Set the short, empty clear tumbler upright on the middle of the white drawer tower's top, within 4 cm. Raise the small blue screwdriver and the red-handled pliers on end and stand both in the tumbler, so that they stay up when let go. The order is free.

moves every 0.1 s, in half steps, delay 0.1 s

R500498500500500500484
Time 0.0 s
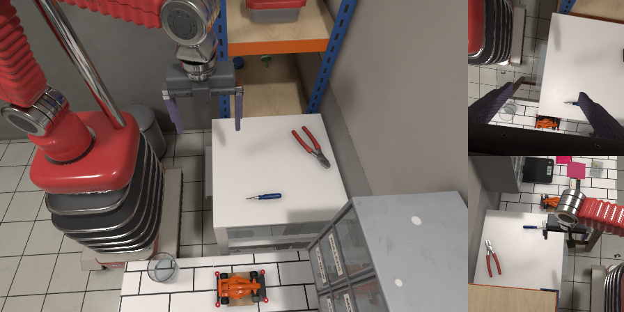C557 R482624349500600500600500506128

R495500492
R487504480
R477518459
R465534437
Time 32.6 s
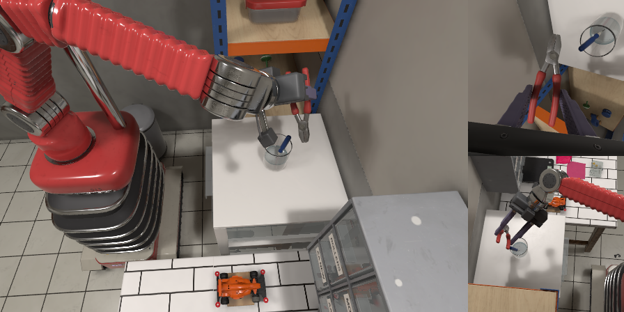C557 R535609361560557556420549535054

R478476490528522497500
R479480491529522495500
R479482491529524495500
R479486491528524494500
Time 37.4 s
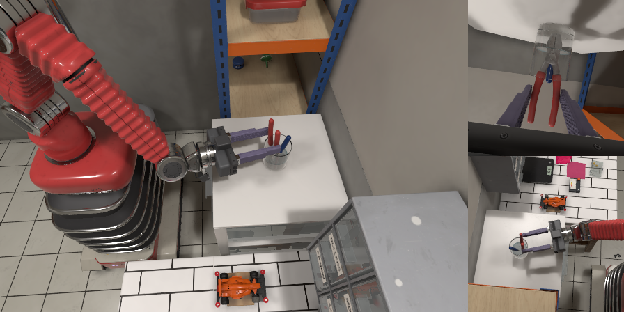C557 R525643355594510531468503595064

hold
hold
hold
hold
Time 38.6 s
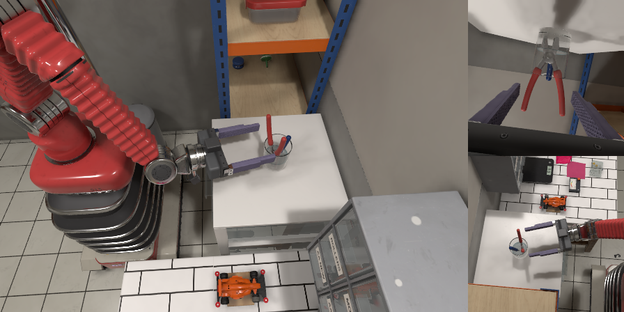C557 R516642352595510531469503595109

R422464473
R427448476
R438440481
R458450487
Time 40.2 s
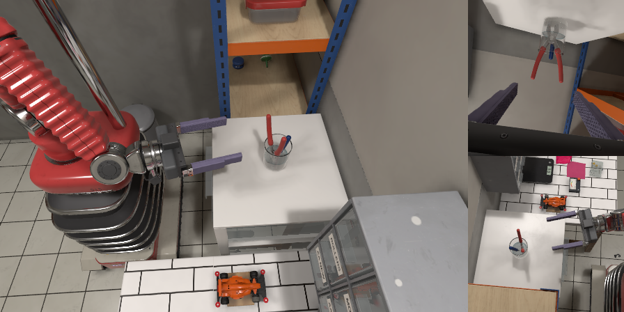C557 R497628346594510531468503595110

hold
hold
hold
hold
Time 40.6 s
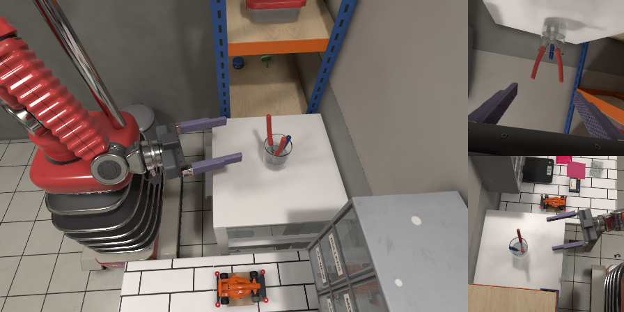C557 R497628346594510531468503595110

hold
hold
hold
hold
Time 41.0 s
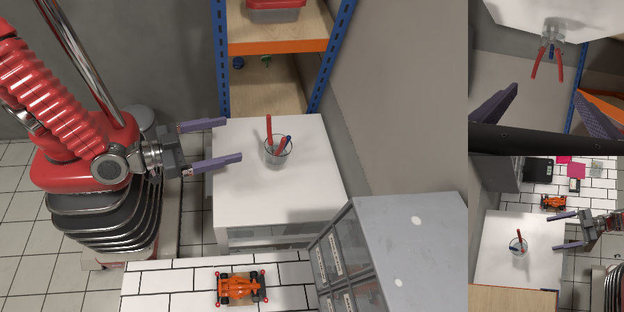C557 R497628346594510531468503595110

done
